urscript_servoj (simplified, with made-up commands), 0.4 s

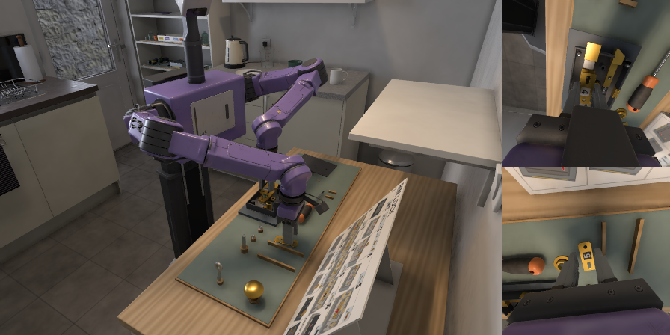R joints 107 25 58 80 -45 -83 -127, 573 -132 42, 0 0 -100, 31 -95 0, 32. L joints 110 16 71 108 -50 -87 -145, 391 -18 76, 0 1 -100, 97 24 0, 24. Torso joints 735. Base. Camera 984 -720 679, -59 63 -50, 74 67 -3
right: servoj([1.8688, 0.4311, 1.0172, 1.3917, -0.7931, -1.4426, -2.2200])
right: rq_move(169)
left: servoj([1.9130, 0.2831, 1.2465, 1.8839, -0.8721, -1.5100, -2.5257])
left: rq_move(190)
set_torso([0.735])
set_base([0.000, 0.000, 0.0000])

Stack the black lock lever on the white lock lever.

right: servoj([1.8698, 0.4324, 1.0170, 1.3942, -0.7945, -1.4406, -2.2190])
left: servoj([1.8847, 0.2625, 1.2403, 1.8712, -0.9067, -1.4879, -2.5511])
left: rq_move(216)
